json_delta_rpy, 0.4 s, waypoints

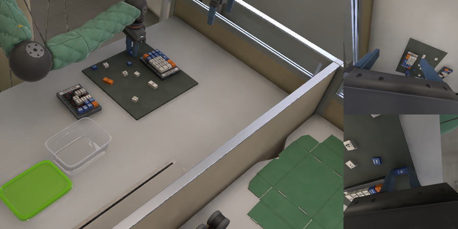R 541 132 28, 0 0 -100, -96 28 0, 35. L 821 259 286, 0 0 -100, 0 -100 0, 110. Camera 1389 -927 1088, -35 60 -72, 78 61 13

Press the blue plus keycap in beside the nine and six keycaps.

{"right": {"position": {"x": 7.1, "y": -48.8, "z": 32.8}, "rotation": {"roll": 0.2, "pitch": -0.1, "yaw": -23.2}, "grip": 0.27}, "left": {"position": {"x": 0.1, "y": -0.4, "z": 0.1}, "rotation": {"roll": 0.1, "pitch": -0.1, "yaw": 0.0}}}
